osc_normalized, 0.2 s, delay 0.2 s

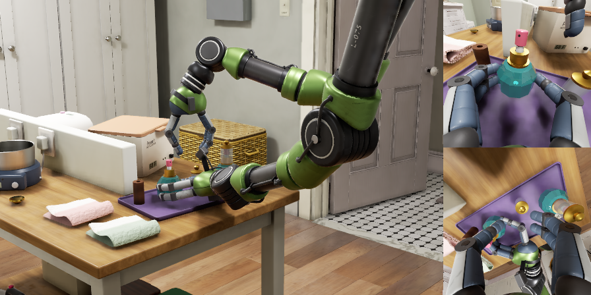R 613 -181 111, -4 -2 -100, -79 -61 4, 43, tips 0 -30 146, 12 30 147, -12 29 146. L 627 -100 32, 96 -17 -25, -17 -99 0, 55, tips 0 35 145, 12 -36 147, -12 -37 146. Base. Camera -58 1262 532, 37 -89 -26, -93 -37 -1

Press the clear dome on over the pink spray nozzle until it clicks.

[-0.002, -0.003, -0.005, 0.000, -0.001, 0.004, 0.33, 0.000, 0.000, 0.000, 0.000, 0.000, 0.000, 0.000, 0.000, 0.000, 0.000, 0.000, 0.000, 0.000, 0.000, 0.000, 0.37, 0.000, 0.000, 0.000, 0.000, 0.000, 0.000, 0.000, 0.000, 0.000, 0.000, 0.000, 0.000]
